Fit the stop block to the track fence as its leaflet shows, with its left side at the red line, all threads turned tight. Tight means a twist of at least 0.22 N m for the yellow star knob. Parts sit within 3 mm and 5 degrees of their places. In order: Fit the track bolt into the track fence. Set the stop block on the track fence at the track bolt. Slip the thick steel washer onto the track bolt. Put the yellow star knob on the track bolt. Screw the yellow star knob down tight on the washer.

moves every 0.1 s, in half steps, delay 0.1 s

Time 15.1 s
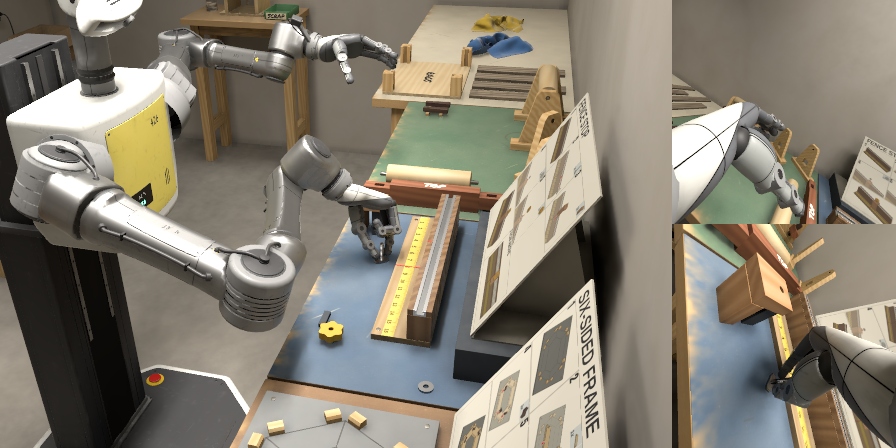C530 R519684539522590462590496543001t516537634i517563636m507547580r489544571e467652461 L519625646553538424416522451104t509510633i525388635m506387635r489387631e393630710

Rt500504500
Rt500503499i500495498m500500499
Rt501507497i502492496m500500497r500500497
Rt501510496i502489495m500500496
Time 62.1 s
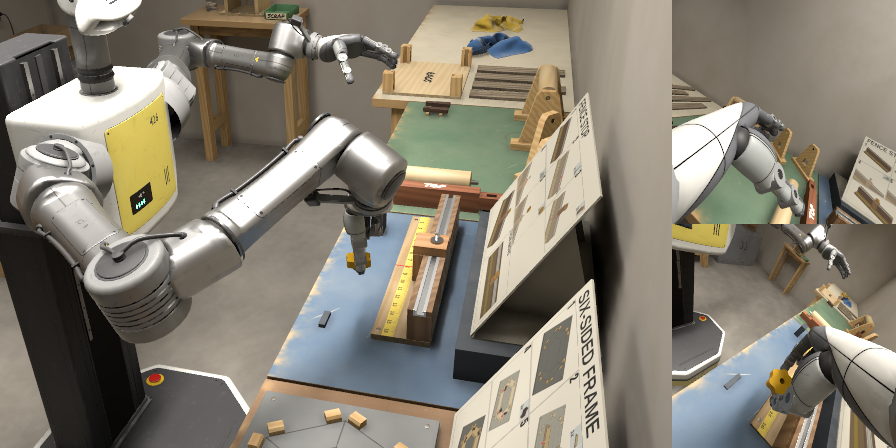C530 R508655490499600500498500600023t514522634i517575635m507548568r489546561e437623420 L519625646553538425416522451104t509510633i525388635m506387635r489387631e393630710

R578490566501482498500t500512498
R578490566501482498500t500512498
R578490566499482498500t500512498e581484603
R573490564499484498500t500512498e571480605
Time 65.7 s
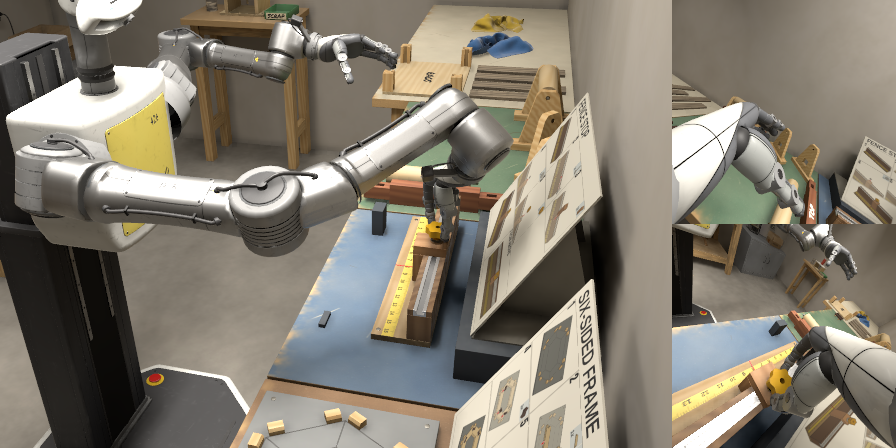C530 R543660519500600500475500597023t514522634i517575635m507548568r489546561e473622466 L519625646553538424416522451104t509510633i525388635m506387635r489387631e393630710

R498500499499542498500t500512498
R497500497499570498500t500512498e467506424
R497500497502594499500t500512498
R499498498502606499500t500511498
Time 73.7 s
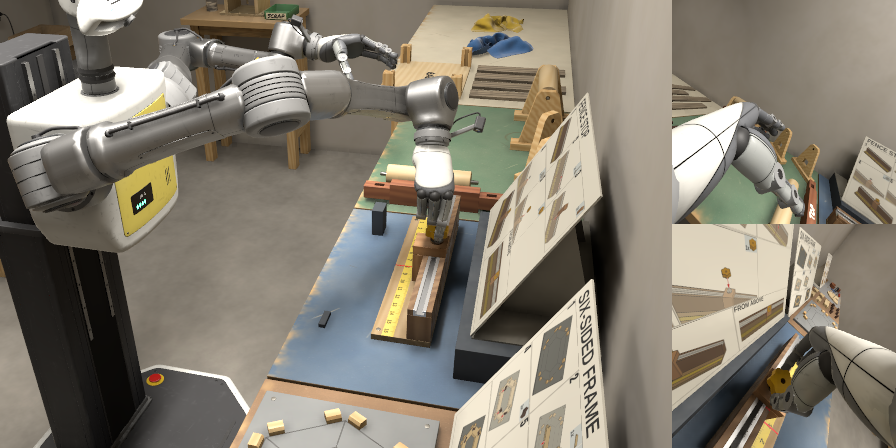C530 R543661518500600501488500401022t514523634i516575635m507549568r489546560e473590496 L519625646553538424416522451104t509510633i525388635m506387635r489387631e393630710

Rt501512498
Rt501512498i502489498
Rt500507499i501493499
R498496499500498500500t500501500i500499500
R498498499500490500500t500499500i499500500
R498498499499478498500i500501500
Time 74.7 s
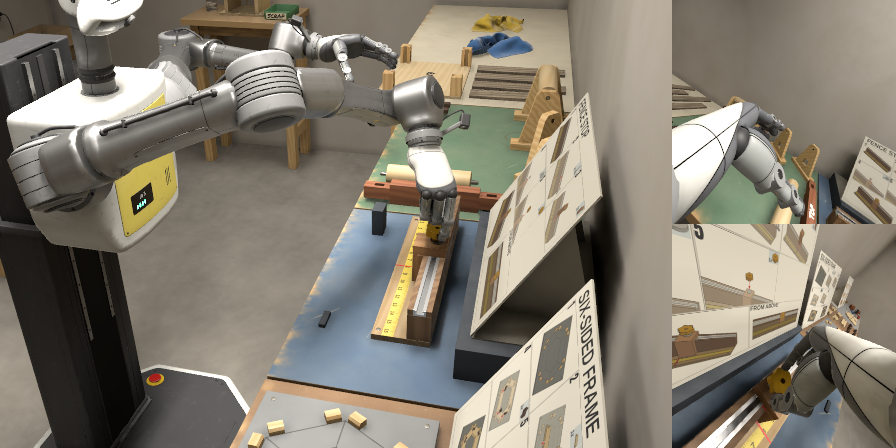C530 R543660518500600499521499402026t514521634i516577636m507549568r489546560e471586489 L519625646553538424415522451104t509510633i525388635m506387635r489387631e393630710

R498498501502392499500t500498500i500503500m500499502r500499502
R498500501502392499500t500501500m500499506r500499505e468500401
R498498501502392499500i500501500m500499506r500499506
R496498499502392501500m500500507r500499506
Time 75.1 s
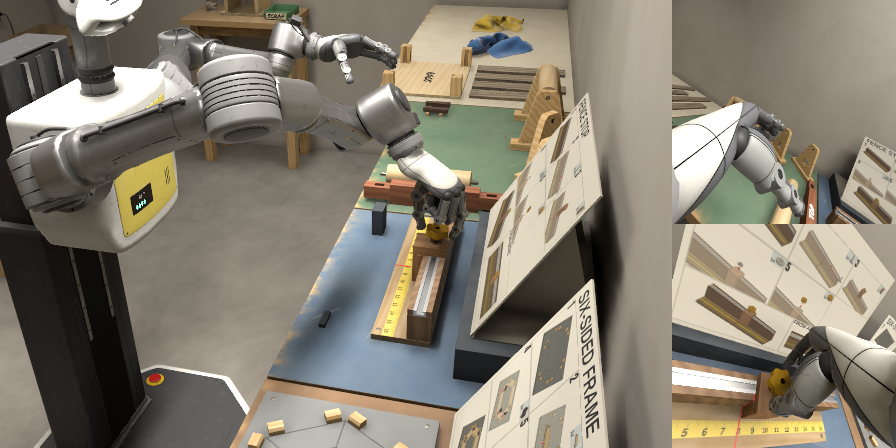C530 R543660519500600499585500448030t513518634i516581636m507548570r489545562e464582468 L519625646553538424415522451104t509510633i525388635m506387635r489387631e393630710

R496498499502394501500m500500506r500499505e469522421
R497498497504400499500m500500505r500499504
R498498499504404499500r500499503
R499498498504412499500
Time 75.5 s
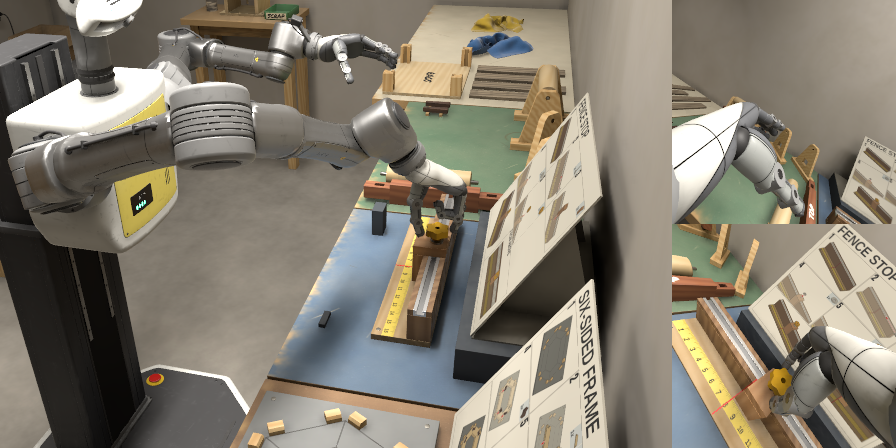C530 R543660519499600499597501523029t513519634i516582636m507547578r489544569e458585452 L519625646553538424415522451104t509510633i525388635m506387635r489387631e393630710

R499498498502420499500e509552479
R499498498502420499500m500500501e523598477
R497498497502412501500e535632491
R497500495501402504500
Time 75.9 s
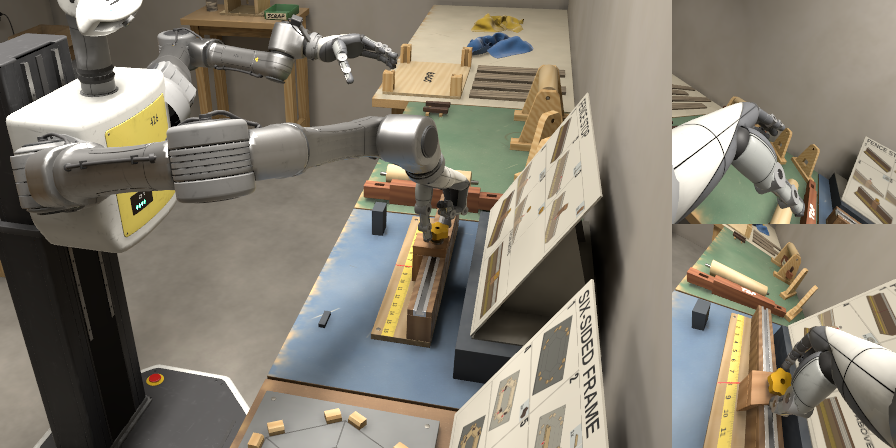C530 R543660519501600499564500577029t513519634i516582636m507547580r489543571e459597446 L519625646553538424416522451104t509510633i525388635m506387635r489387631e393630710

R495500497501394504500
R494498502502398501500
R494500502501426502500
R494500500499456502500
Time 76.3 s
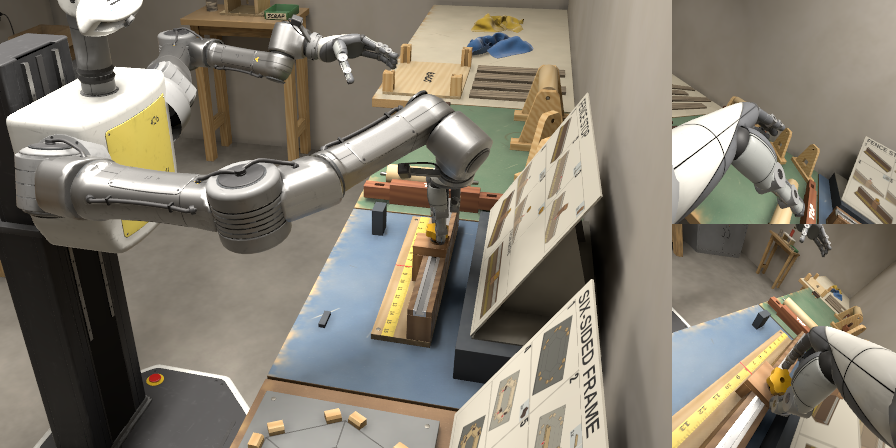C530 R543660519501600500495500600029t513519634i516582636m507547580r489543571e469614457 L519625646553538425416522451104t509510633i525388635m506387635r489387631e393630710

R494498500499480502500
R496498499
R498498499
R498498499500500500500
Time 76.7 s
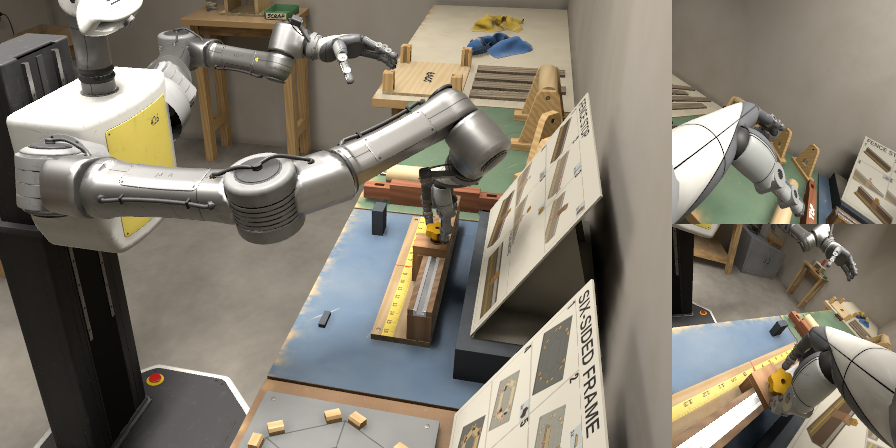C530 R542660519500600500475500597029t513519634i516582636m507547580r489543571e472616464 L519625646553538424416522451104t509510633i525388635m506387635r489387631e393630710

hold
Rt500503500i500497500
R499498498500502500500t501506500i500494500
R499498498500506500500i500494500
R499498498500508500500t501505500i500494500
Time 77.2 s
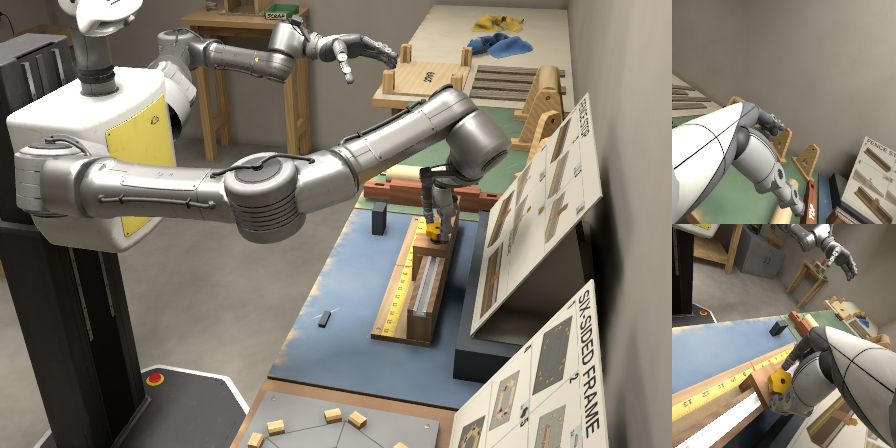C530 R543660519500600500475500597025t514521635i516579636m507547580r489543571e472616464 L519625646553538424416522451104t509510633i525388635m506387635r489387631e393630710

R498498499500510500500t500503499i500496499
R498498499500522500500t500508498i501492498m500500498r500500498e491490480
R498498499500538500500t501512497i502488497m500500496r500500497
R498496499499568498500t501513498r500500497
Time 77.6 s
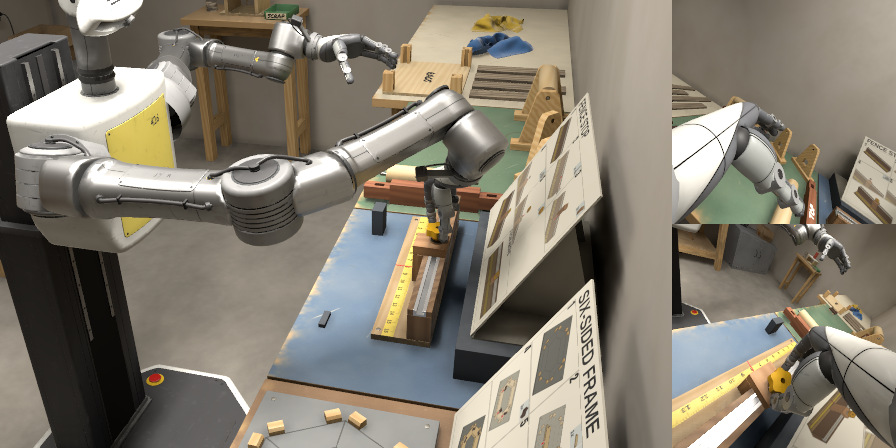C530 R543660519499600500485500599023t514523634i516577635m507547580r489543571e471615461 L519625646553538424415522451104t509510633i525388635m506387635r489387631e393630710

R499496498499592498500t501512498i501488498m500500497r500500497
R498496499501598498500t501512498m500500497r500500497e455448438
R498496501501594498500t501512498m500500497r500500497e462424465
R498496501501590498500t501512497m500500497r500501497
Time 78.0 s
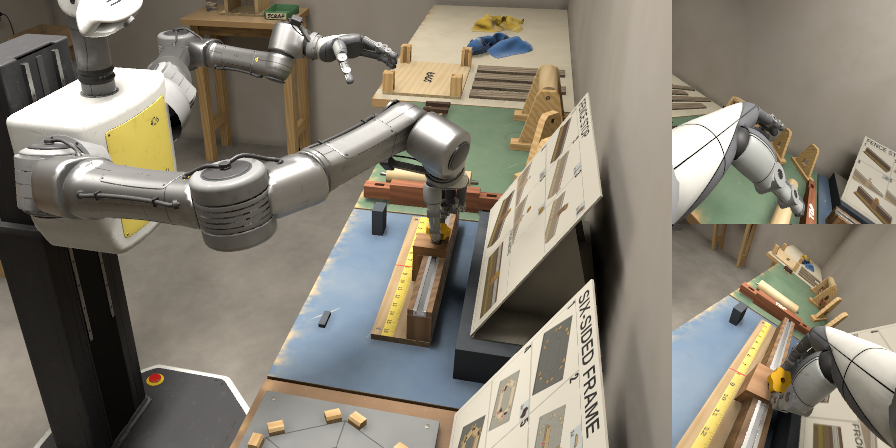C530 R543660519499600499544501590022t514524634i516576636m507547575r489543566e462608447 L519625646553538424415522451104t509510633i525388635m506387635r489387631e393630710

R498498501501588498500t501512497m500500497r500501497e481428505
R498498499501588498500t501513497m500500497r500501497
R498496499499594498500t501513498m500500497e506464530
R499498498499600498500t501512498m500500497r500501498
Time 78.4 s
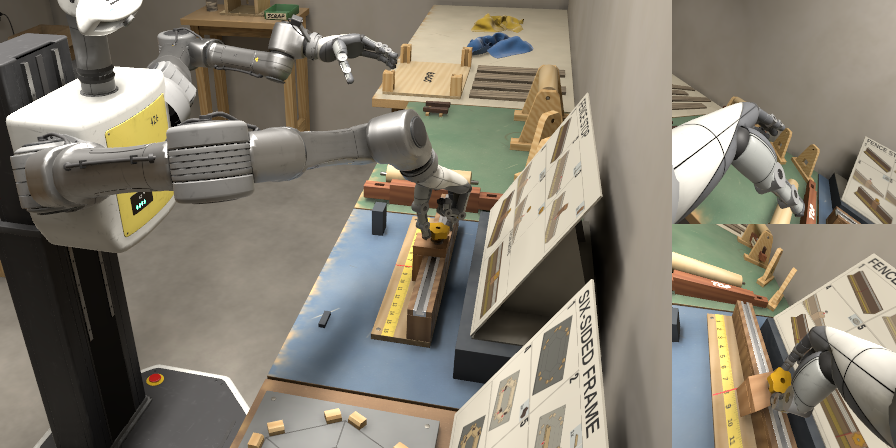C530 R543661519499600500590501543022t514523634i516576636m507547571r489544562e458593447 L519625646553538424416522451104t509510633i525388635m506387635r489387631e393630710

R500496500499604498500t501512498m500501498e531484562
R500496500498606499500t501512498r499502499
R499496498498606499500t501512498e540482595
R498496499498606499500t501513498
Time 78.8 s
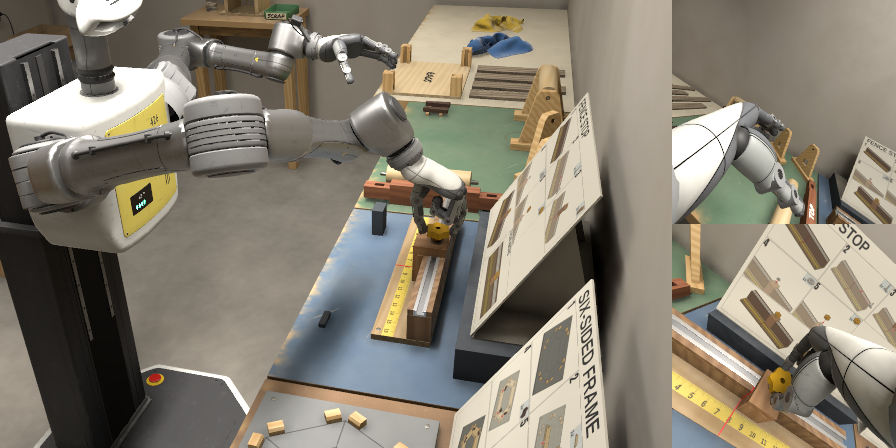C530 R543661519499600501595501469022t514523634i516576636m507548568r489546560e463589458 L519625646553538424416522451104t509510633i525388635m506387635r489387631e393630710

R498498499496606501500t501513497
R498496499496608501500t501513497e535512611
R498496499496608501500t501513497
R496498499496598501500t501512498e525528603
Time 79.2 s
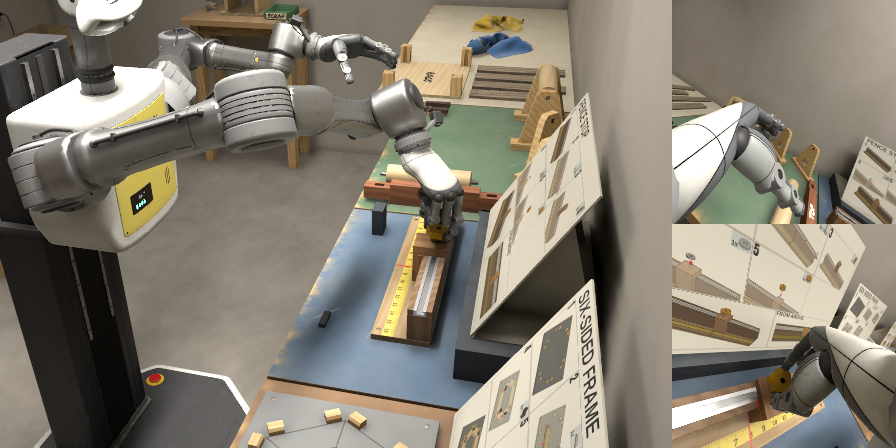C530 R544661518500600501545501411022t514523634i516576636m507548568r488547560e470588479 L519625646553538425416522451104t509510633i525388635m506387635r489387631e393630710

R494498500498574501500t501512498e513510590
R494496500498548501500t501512498e504498571
R496496499498522501500t501512498
R498496501500506500500t501512498
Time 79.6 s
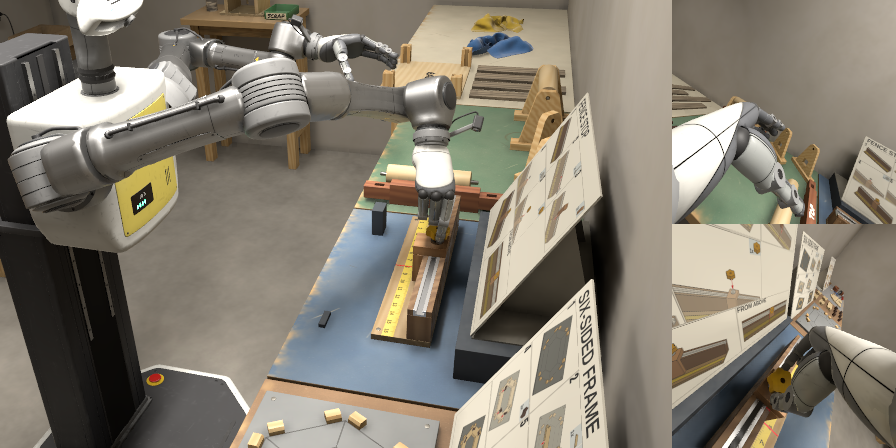C530 R543661518500600500490500401022t514523634i516576636m507548568r488547560e473590496 L519625646553538424416522451104t509510633i525388635m506387635r489387631e393630710

R498498499t501512498
Rt501512498
Rt501508499i501493499
R496498499500498500500t500502500i500498500
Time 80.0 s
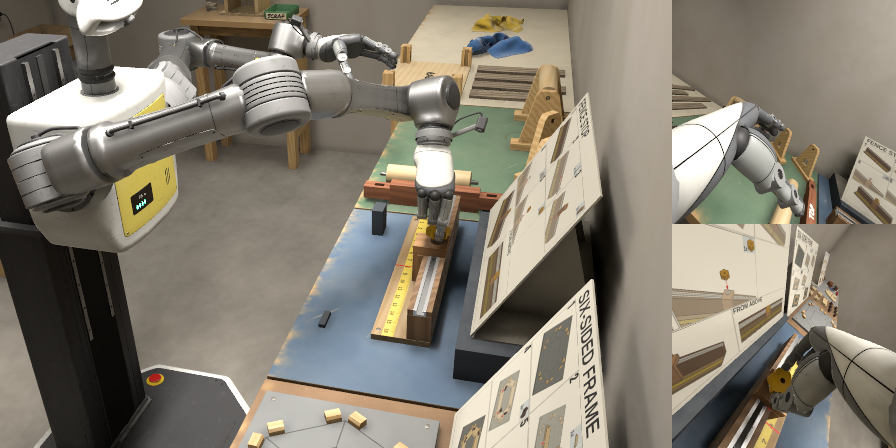C530 R543661518500600500487500401022t514523634i516576636m507548568r488547560e473590497 L519625646553538424416522451104t509510633i525388635m506387635r489387631e393630710

R498498499500492500500t500499500i500501500
R498496499500480500500
R498498499500460500500t500499500i500501500
R498498499500428500500e484468446
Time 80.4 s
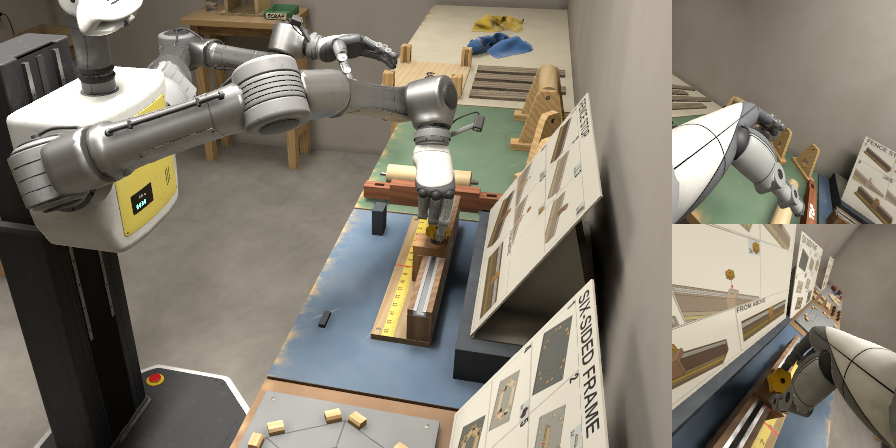C530 R543660518500600500495500400025t514522634i516578636m507548568r488547560e473589495 L519625646553538424416522451104t509510633i525388635m506387635r489387631e393630710

R498496499502404499500t499497500i500503500
R498496499502394499500t499496500i500505500m500499504r500498504
R498498499502392499500t499497500m500498507r501497507e468484401
R498498501502390499500t500500499i500502500m500498508r501497507
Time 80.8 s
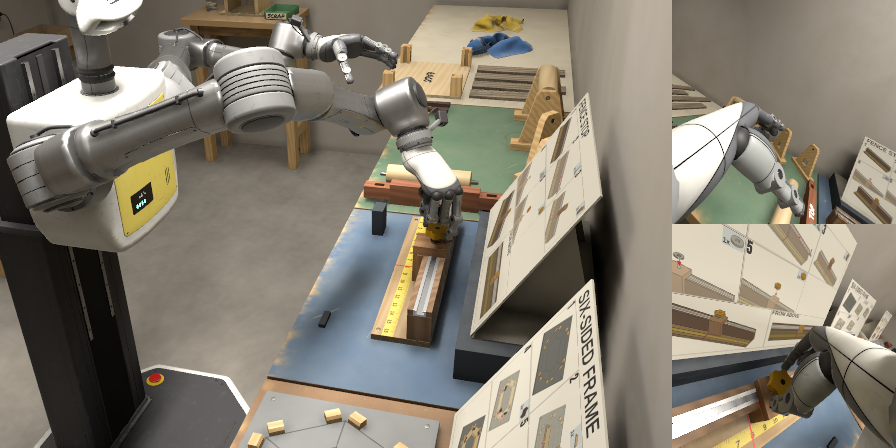C530 R544660519500600500556500417029t513519634i516581636m507548569r488546561e468583479 L519625646553538424415522451104t509510633i525388635m506387635r489387631e393630710

R496498501502390499500t500501500m499500507r500499506
R496498499502392499500t500501500i500499499r500500504e467518407
R496498499502394499500m500501503
R498498499504398499500
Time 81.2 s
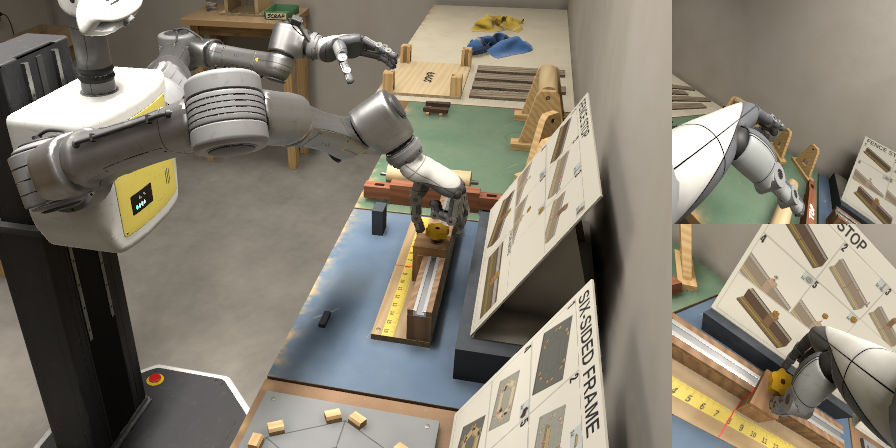C530 R543661519499600499599501484029t513519634i516582636m506547578r489543570e461583459 L519625646553538424415522451104t509510633i525388635m506387635r489387631e393630710

R498498499504404501500m500500501r500500501e483516461
R499496496502412499500
R499496498502420499500e507550478
R499498498502422499500e520598474
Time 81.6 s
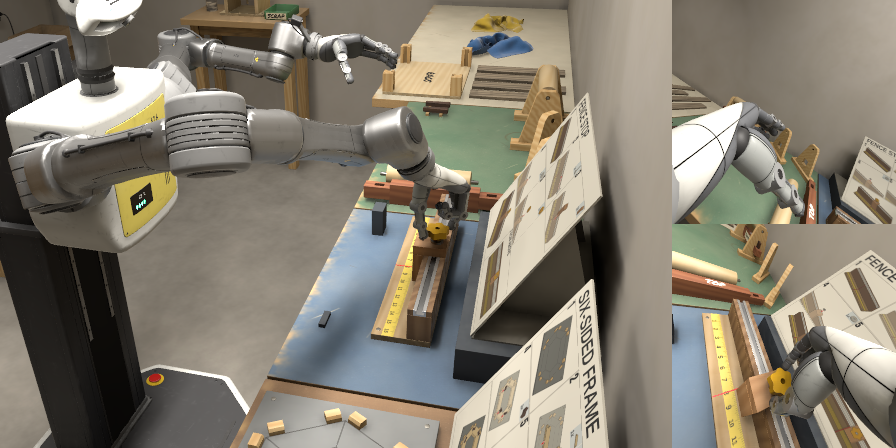C530 R543660519500600499585501553029t513519634i516582635m507547580r489544571e457587450 L519625646553538424416522451104t509510633i525388635m506387635r489387631e393630710

R497500497502414501500e534630489
R497500495502404501500
R495500497501398502500
R494498502501398502500
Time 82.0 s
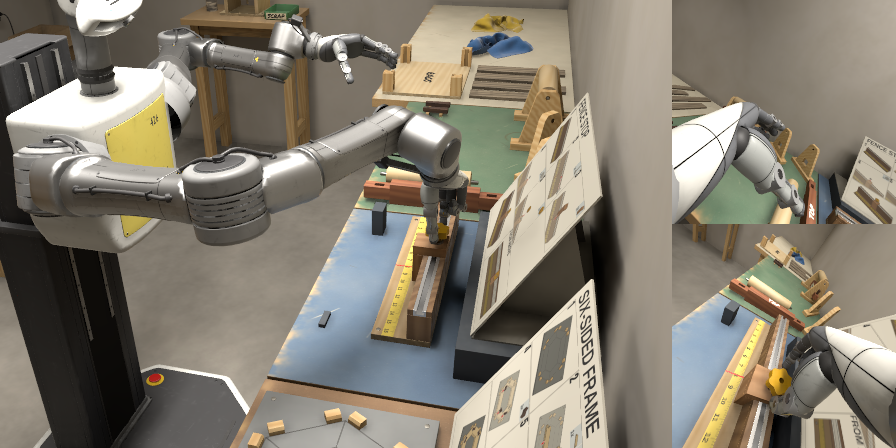C530 R543660519501600499536500593029t513519634i516582635m507547580r489544571e463609448 L519625646553538425416522451104t509510633i525388635m506387635r489387631e393630710

R494498502501420504500
R494500500501450502500
R495498497499476502500
hold
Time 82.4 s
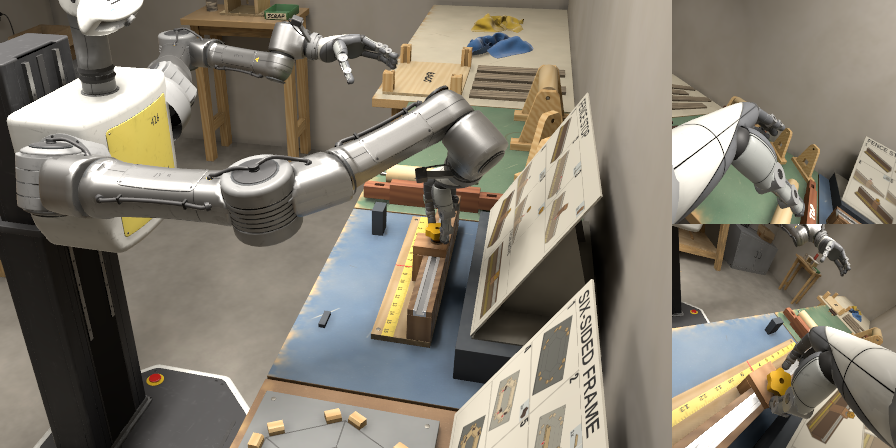C530 R543660519501600501478499598029t513519634i516582635m507547580r489544571e471616462 L519625646553538424416522451104t509510633i525388635m506387635r489387631e393630710

hold
hold
Rt500503500i500498500
R496500499499504498500t501505500i500496500
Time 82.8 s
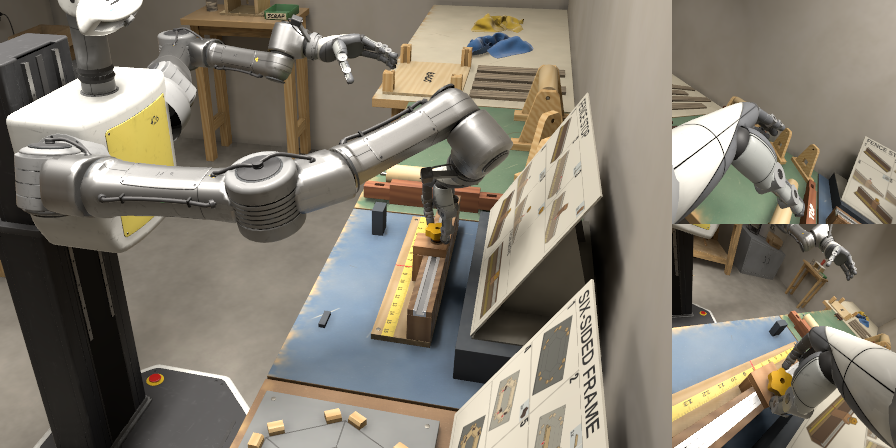C530 R543660519499600500475500597029t513519634i516582635m507547580r489544571e472615465 L519625646553538424416522451104t509510633i525388635m506387635r489387631e393630710

R495500497499508498500
R497498497500510500500t501504500i500496500
R498498499500520500500t501504500i500496500
R498498501500536500500t500500499i500500501e482492463
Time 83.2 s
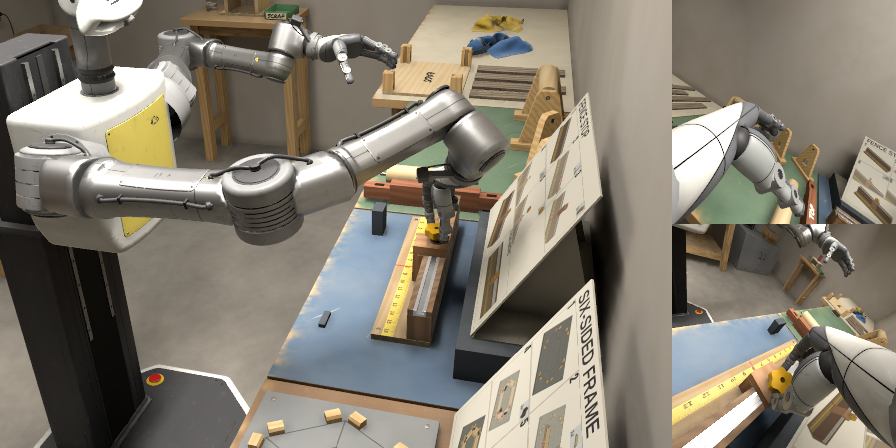C530 R543660519500600500480500598023t514523634i516579635m507547580r489544571e471615463 L519625646553538424416522451104t509510633i525388635m506387635r489387631e393630710

R498498499500566500500t500504499i500496499m500500499r500500499
R499498498499590498500t501509498i501492498m500500497r500500497e453468423
R498498499501598498500t501511498i501489497m500500496
R498496501503594497500t501511498i501491498r500500497e459426461
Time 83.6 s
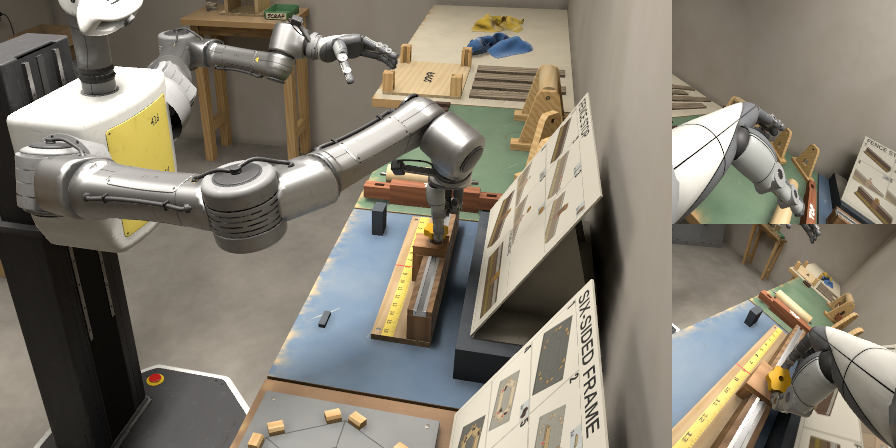C530 R543661519499600498525502597022t514524634i517577635m507547579r489544570e465611450 L519625646553538424415522451104t509510633i525388635m506387635r489387631e393630710

R498496501501590498500t501511498i501490498m500500497r500500497
R498496501501588498500t501512498i501491499m500500497r500500497e481426505
R498496501501588498500t501512498m500500497r500500497
R498496501501592498500t501512498m500500497r500501497e505466526
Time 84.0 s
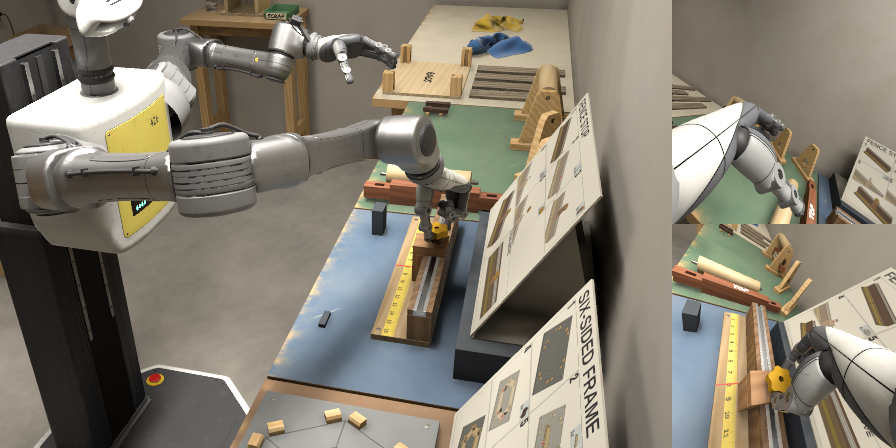C530 R543661519499600499581501559021t514524634i517576635m507547574r489544566e458595446 L519625646553538424416522451104t509510633i525388635m506387635r489387631e393630710

R499496502499598498500t501511498m500500497r500501497
R501496502499604498500
R501496502498606499500t501511498i501490498m500501497r500501498e537484579
R500496500498606499500
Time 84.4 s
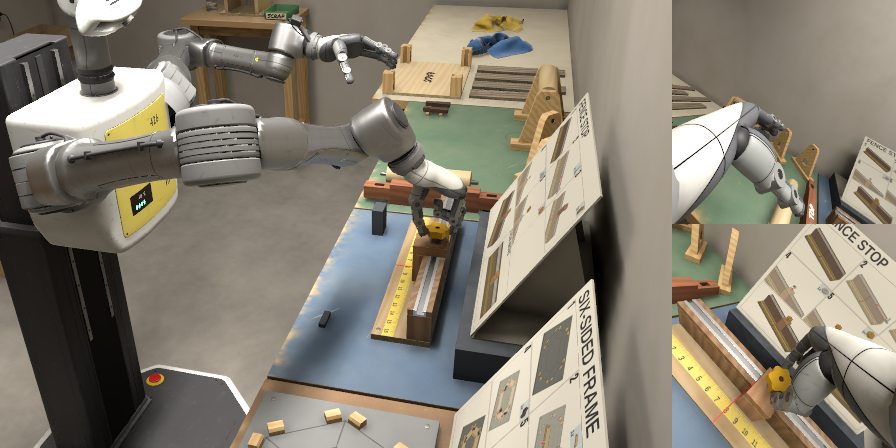C530 R543661519499600501600501491021t514524634i517577635m507547571r489545562e461590453 L519625646553538424416522451104t509510633i525388635m506387635r489387631e393630710

R500496500498606499500e540488603
R500496500498608499500t501511498m500501499r500501499
R500496500496608499500
R500496500496606501500e533522611
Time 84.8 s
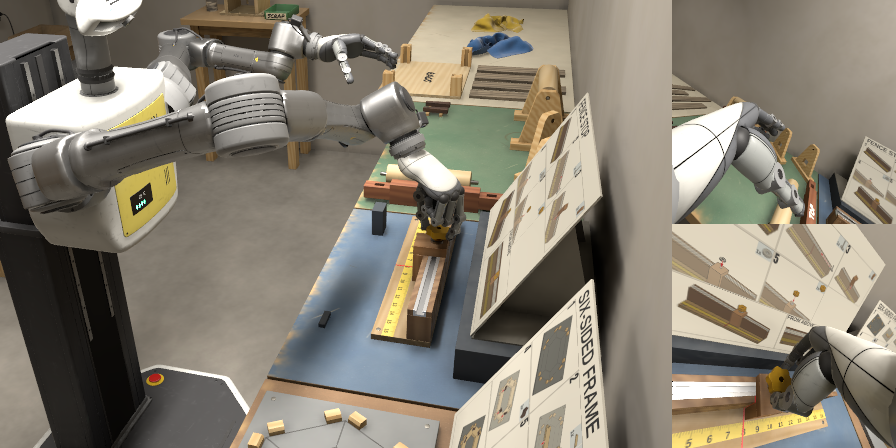C530 R543661518500600502563501423022t514524634i517576635m507548568r489546561e468588472 L519625646553538425416522451104t509510633i525388635m506387635r489387631e393630710

R498498499496600501500e523516612
R498496499496578501500e513510596
R498496499498552501500e506506571
R498496499498526501500
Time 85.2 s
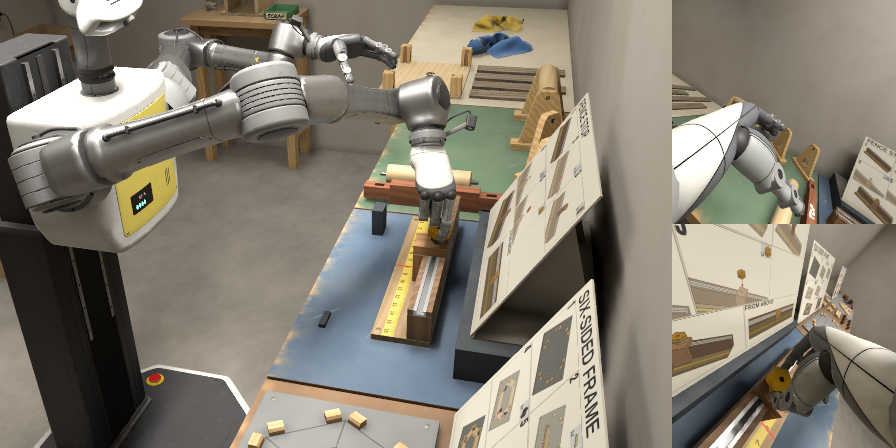C530 R543661519500600501498501400022t514524634i517576635m507549568r489546560e473591493 L519625646553538424416522451104t509510633i525388635m506387635r489387631e393630710

hold
hold
Rt501511498i501491498
R498496499500498500500t500505499i500496499
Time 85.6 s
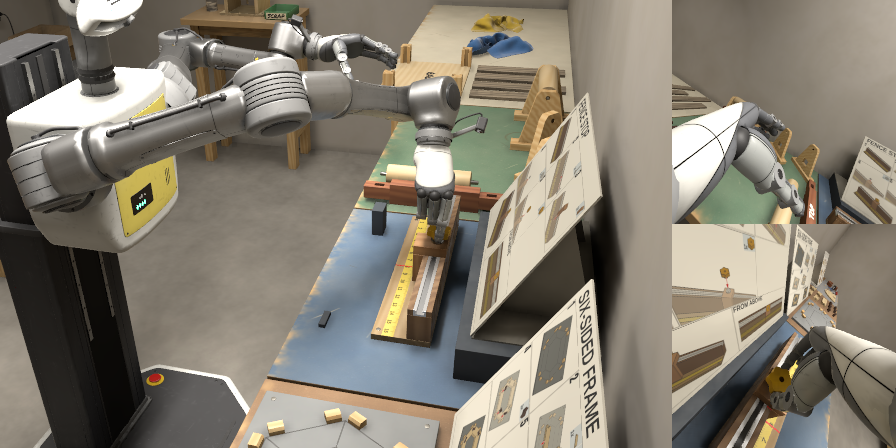C530 R543661519500600500487500401022t514524634i517576635m507549568r489546560e473591497 L519625646553538424416522451104t509510633i525388635m506387635r489387631e393630710

R498496499500494500500t500499500i499500500
R498496499500482500500i500501500
R498496499500464500500
R499498498499434498500t500499500i501501500
